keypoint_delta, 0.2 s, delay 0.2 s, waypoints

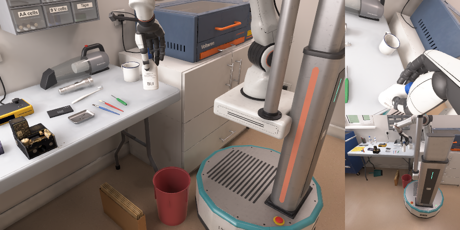R -111 380 1077, 5 99 -9, -1 9 100, 32, tips 22 41 176, 30 93 178, 6 94 178, -17 88 173, -39 92 155. Camera 1279, -1 50 86, 100 2 0

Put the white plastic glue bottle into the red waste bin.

R564547449515497504508498475t502522494i500486496m500491497r500500500
